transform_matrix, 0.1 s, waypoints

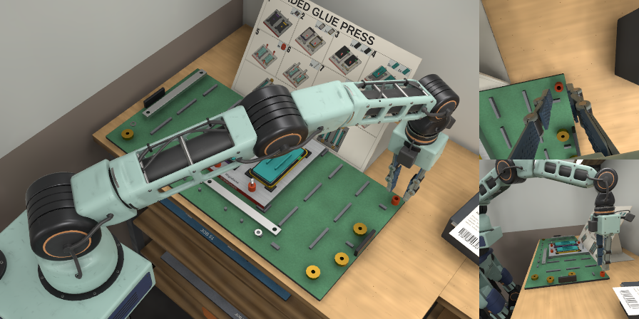R 597 -384 69, 0 0 -100, -8 -100 0, 28. Base. Camera -250 -516 1137, 52 34 -78, 56 -83 1
matrix: 0.997 -0.075 0.002 0.597 -0.075 -0.997 0.001 -0.384 0.002 -0.001 -1.000 0.069; gripper: 0.028
base: 0.000 0.000 0.000

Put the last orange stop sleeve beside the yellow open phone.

matrix: 0.997 -0.075 0.002 0.598 -0.075 -0.997 0.000 -0.384 0.002 0.000 -1.000 0.055; gripper: 0.029
base: 0.000 0.000 -0.001
